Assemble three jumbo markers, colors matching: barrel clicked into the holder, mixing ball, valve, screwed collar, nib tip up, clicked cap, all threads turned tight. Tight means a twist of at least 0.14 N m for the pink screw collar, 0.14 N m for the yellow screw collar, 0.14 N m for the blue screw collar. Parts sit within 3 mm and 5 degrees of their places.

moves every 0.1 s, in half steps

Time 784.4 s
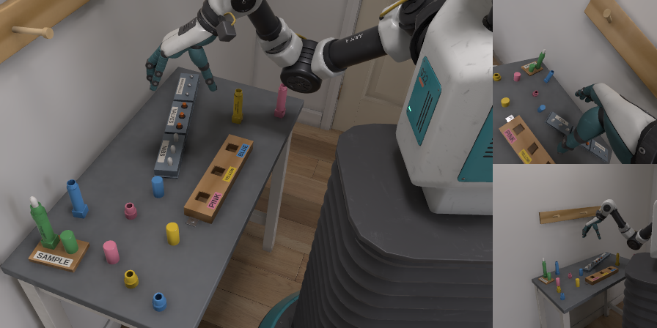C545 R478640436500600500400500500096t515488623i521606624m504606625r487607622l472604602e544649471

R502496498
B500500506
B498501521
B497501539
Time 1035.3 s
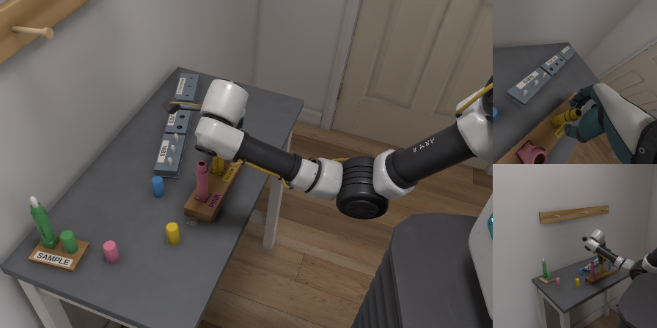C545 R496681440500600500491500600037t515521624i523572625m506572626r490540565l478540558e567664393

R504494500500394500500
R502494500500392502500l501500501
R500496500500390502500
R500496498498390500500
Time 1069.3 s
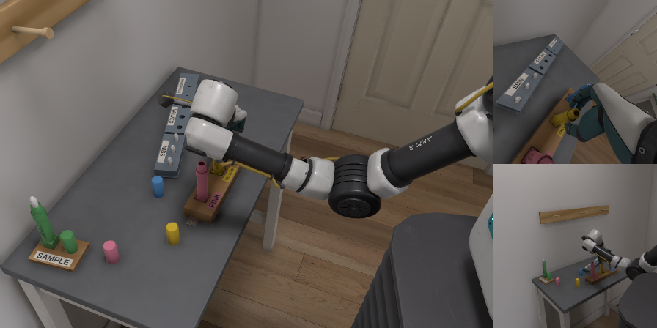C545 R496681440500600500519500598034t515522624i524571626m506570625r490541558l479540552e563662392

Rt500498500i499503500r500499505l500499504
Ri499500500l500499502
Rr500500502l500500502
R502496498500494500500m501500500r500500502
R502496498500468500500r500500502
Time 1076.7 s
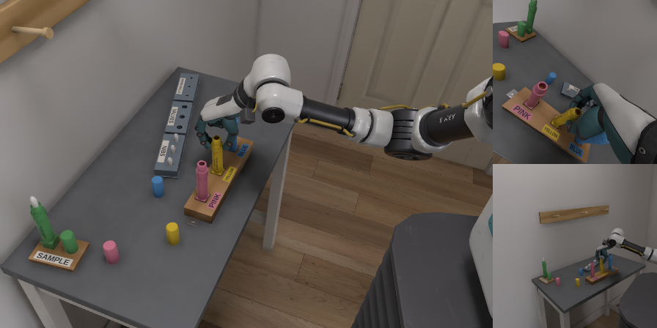C545 R495682440500600500403500526024t515528624i524567625m506567625r490540566l479539559e595656424

Rt500497501i500497501r500500501l500500501
Rt500499500i500498500m500498500
R502496498t501513496i499495498m500496498r500500498l500501498
Rt502526491i498489496m500490495r500500497l501500497
Rt503532487i498485494m499486493l501500497
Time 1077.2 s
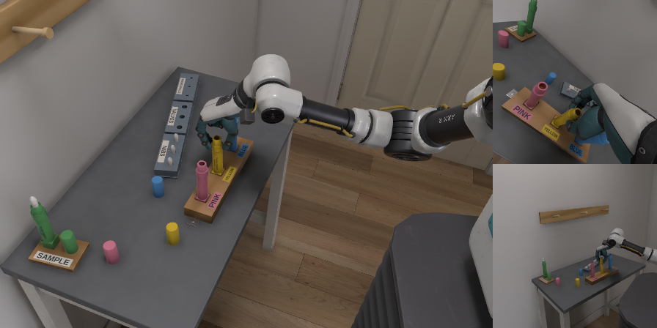C545 R495682440500600500403500526019t515530623i523564625m506564624r490540565l479539558e595657424

Rt503529488r500500497l501500497
R500494498500508500500t503530488i498484494m500486494r500500497
R500494498500526500500r500500497l500500498
R502496498500544502500r500500497l500500498
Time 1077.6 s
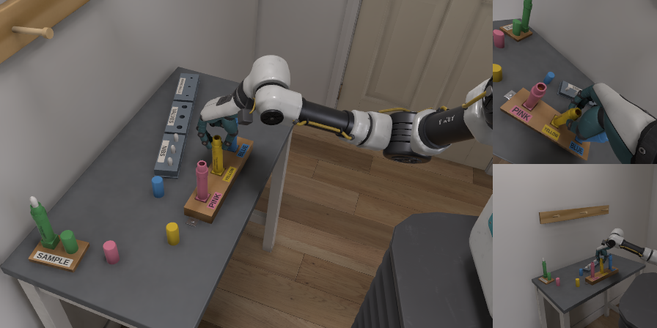C545 R495682440500600500405500530018t515530623i524563625m506563624r490540562l479539556e594658422

R504496498500558502500m499486494r500500497l500500498
R504496498500568500500
R504496498500572500500t508529488i497486495m498484493r500501498l500501498
R504496500502566498500
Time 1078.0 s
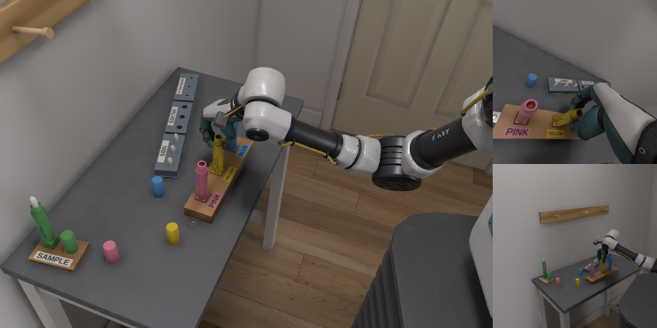C545 R496682440499600500429500570016t507531623i524560624m506565625r491540559l479540553e587665409

R504496500502554498500t515527489i497489496m499484493r499501498
R504496500502540498500t517526490i497491497r499501499l500501499
R504496500500522500500t518524491m501485494
R504496500500508500500t519523492m500486494r500501499l500501499
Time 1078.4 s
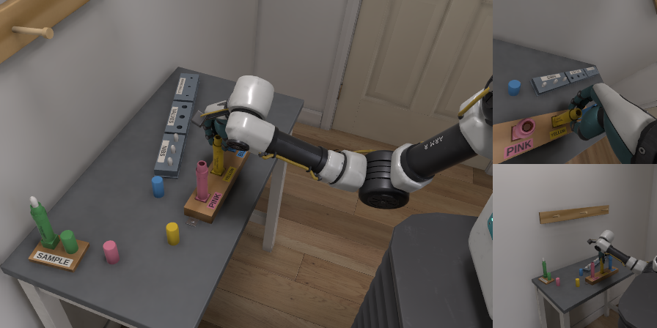C545 R496682440500600500451500587015t507532622i524562625m506562624r490541557l478541552e580666401

Rt517522493m500490496r500501499
Rt517521493r500502499
Rt517520493m500492496
Rt517520493i497489496
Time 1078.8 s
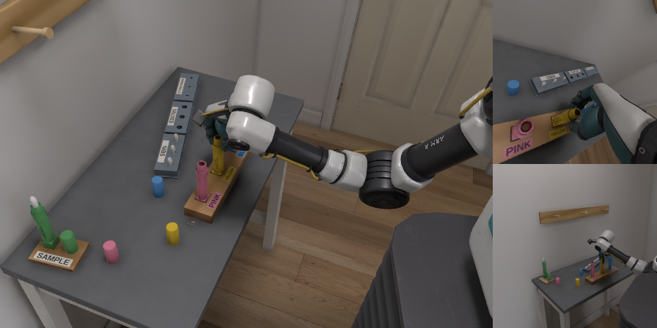C545 R496682440500600500451500587016t509531623i524563625m506562624r490542556l478542551e580666401

Rt509511497i498494498m500496498
Rt500501500i500499500m500499500r500499500
Rt500498500i500501500m500502500
Rt500496500i500503500m500504500
Rt502490500i500509500m500510500r500499502l500499501
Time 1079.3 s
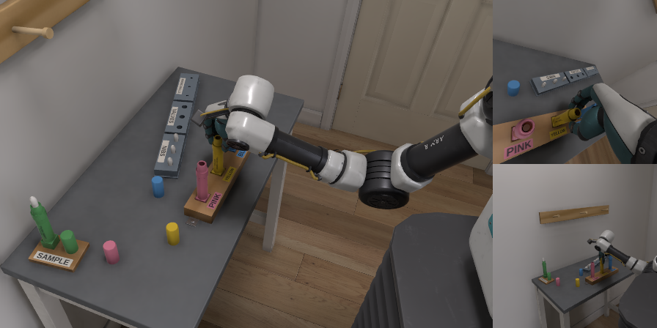C545 R496682440500600500451500587021t508528623i524565625m506564624r490542556l478541551e580666401

Rt505489501i499511500m500511501r500499504l500499504
Rt505493501i499507500m500507501l500499503
Ri499502500r500499507l501499505
R502490498i500499500r500499505l500500503
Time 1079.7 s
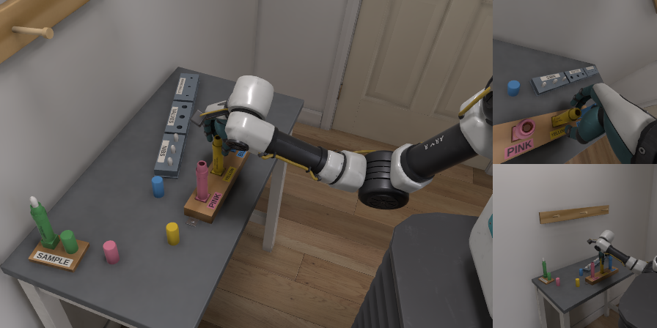C545 R496682440500600500452500588040t514519624i523575625m506574625r490541561l478540555e580666401

R502478498t501501500r500500504l500500503
R502466498r500500502l500500502
R502458498r500500502
R502458498
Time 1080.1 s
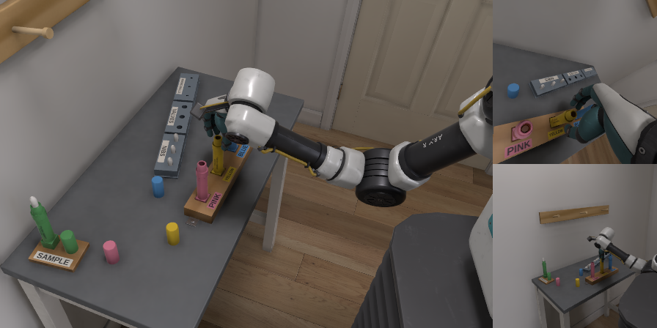C545 R496677440500600500452500588039t514520624i524574625m506574625r490540565l478540558e578665402

R502466498l501500501
R502478498
hold
Rl500499501
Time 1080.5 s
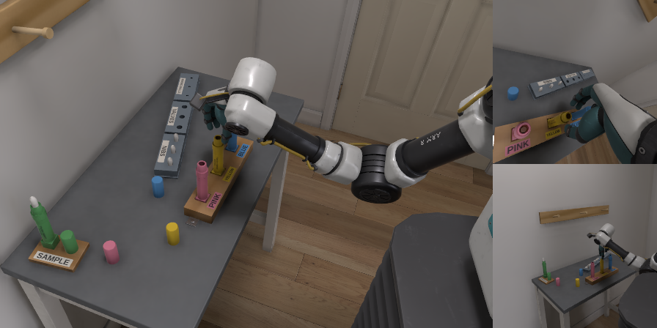C545 R496672440500600500452500588039t514520624i524574625m506574625r490540566l479540559e576664403

hold
hold
R502490498
R502484498
hold
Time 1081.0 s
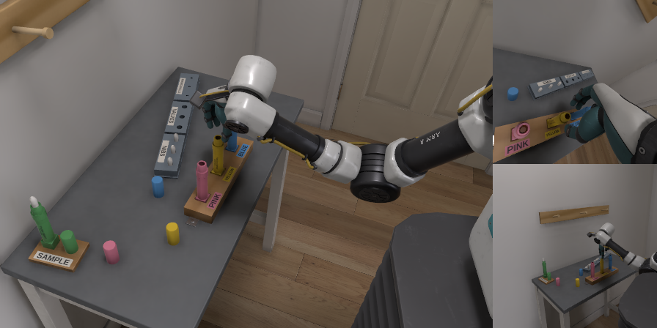C545 R496671440500600500452500588039t514520624i524574625m506574625r490540566l479539560e576664403

hold
hold
Rt501504500i500495500m500495500
hold
Rt501504500i500495500m500495500
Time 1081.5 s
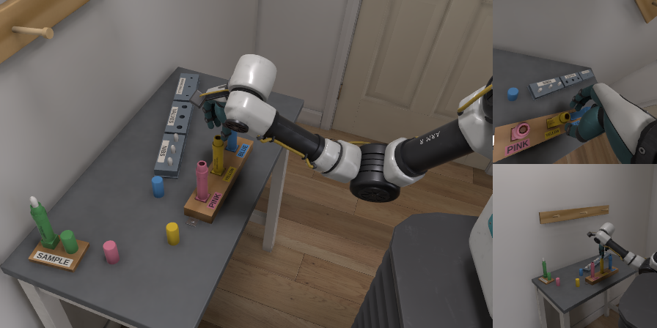C545 R496671440500600500452500588032t515523624i524570625m506570625r490540566l479539560e576664403

Rt500504500i500495500m500495500
Ri500495500m500495500
Rt500503500i500495500m500495500
Rt500504500i500495500m500495500
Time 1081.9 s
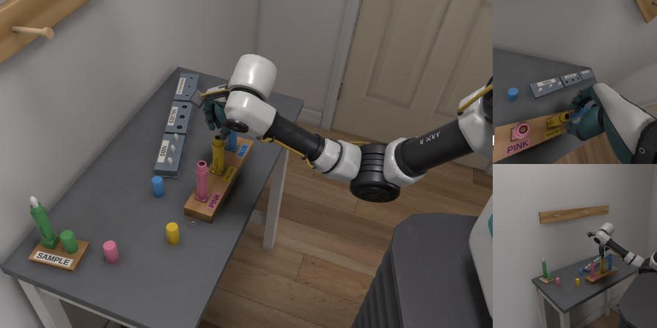C545 R496671440500600500452500588022t515526624i524564625m506564625r490540566l479539560e576664403

Ri500495500m500495500
Rt500504500i500495500m500495500
Rt500504500i500495500m500495500
Rt500504500i500495500m500495500
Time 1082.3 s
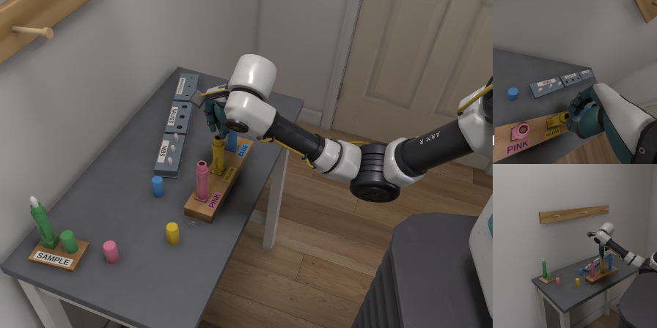C545 R496671440500600500452500588012t515531624i524558626m506558625r490540566l479539560e576664403

Rt500504500i500495500m500495500
Rt500504500i500494500m500495500
Rt500504500i500495500m500495500
Rt500504500
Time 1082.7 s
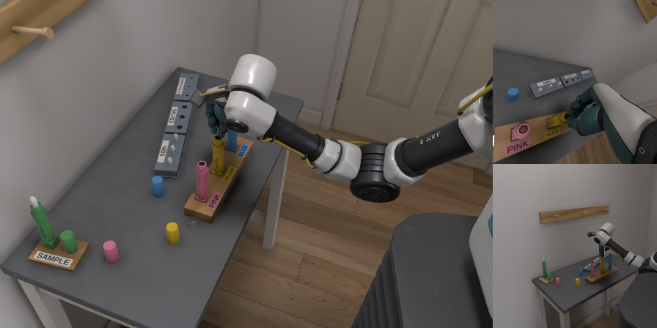C545 R496671440500600500452500588001t515536624i524552626m506552625r490540566l479539560e576664403

Rt500504500
Rt500504500
R500500496500500498500t499504500
R497506494t499504500
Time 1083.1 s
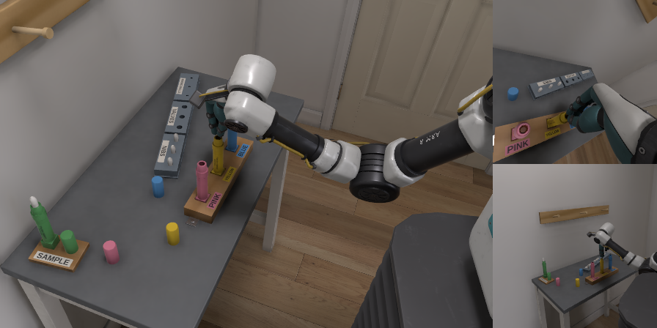C545 R496671440501600500452500588000t515540624i524551626m506551625r490540566l479539560e575664403

R499510494t500503499i499498499m500498499r500500499l500500499
R502512496t501508497i499496498m500496498r500500497l500501498
R504514498t501506497l501500497
R504514500t500503499i500498499m500498499r500500497l501501497
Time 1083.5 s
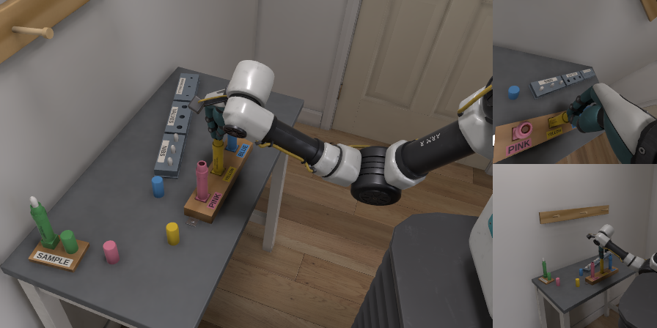C545 R496674440500600500452500588000t515541624i524549625m507549625r490540564l479539557e576665402

R504518500t500503499r500500497
R506524499l500501498
R506528499r500501498
R506532499t501506498
